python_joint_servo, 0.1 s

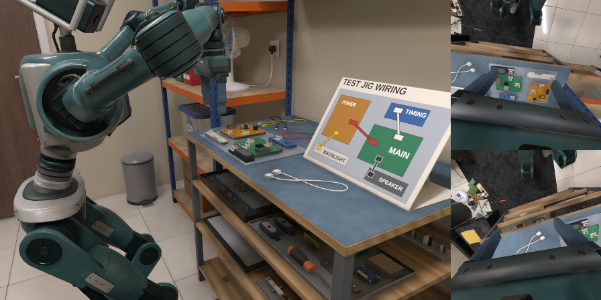R joints 128 55 -100 118 -62 98 -117, 357 -215 252, 0 0 -100, 0 100 0, 110. L joints 130 34 -100 100 -55 98 -115, 397 127 305, 0 0 -100, 0 100 0, 110. Torso joints 336. Base. Camera 99 -1014 424, 32 89 -33, 94 -35 -4
right.servo_j([2.228, 0.955, -1.753, 2.054, -1.074, 1.713, -2.041])
right.gripper.move(0.110)
left.servo_j([2.273, 0.600, -1.743, 1.740, -0.965, 1.707, -2.010])
left.gripper.move(0.110)
torso.move(0.336)
base.move(0.000, 0.000, 0.000)

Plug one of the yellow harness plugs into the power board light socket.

right.servo_j([2.227, 0.956, -1.754, 2.053, -1.074, 1.713, -2.043])
left.servo_j([2.273, 0.599, -1.743, 1.739, -0.966, 1.706, -2.009])
base.move(0.027, 0.008, -0.120)
